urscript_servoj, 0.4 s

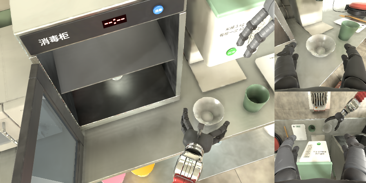R joints 141 6 -114 73 -40 92 147, 471 8 489, 0 0 -100, 0 100 0, 126, tips 18 -74 147, 18 74 147, -18 74 147, -18 -74 147. L joints 3 41 -28 121 33 -33 93, 488 127 73, 70 -57 -43, -63 -77 0, 126, tips 18 74 147, 18 -74 147, -18 -74 147, -18 74 146. Torso joints 463. Camera 104 406 1068, 50 -8 -86, -29 -95 -9
servoj([2.4597, 0.1109, -1.9823, 1.2657, -0.6963, 1.6138, 2.5618]) # right
rq_move(0) # right
set_thumb([0.018, -0.074, 0.147]) # right
set_index([0.018, 0.074, 0.147]) # right
set_middle([-0.018, 0.074, 0.147]) # right
set_ring([-0.018, -0.074, 0.147]) # right
servoj([0.0588, 0.7090, -0.4947, 2.1150, 0.5835, -0.5803, 1.6162]) # left
rq_move(0) # left
set_thumb([0.018, 0.074, 0.147]) # left
set_index([0.018, -0.074, 0.147]) # left
set_middle([-0.018, -0.074, 0.147]) # left
set_ring([-0.018, 0.074, 0.146]) # left
set_torso([0.463])

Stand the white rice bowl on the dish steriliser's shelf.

servoj([0.1580, 0.5882, -0.5810, 1.9339, 0.5708, -0.5404, 1.5513]) # left
set_ring([-0.018, 0.073, 0.147]) # left
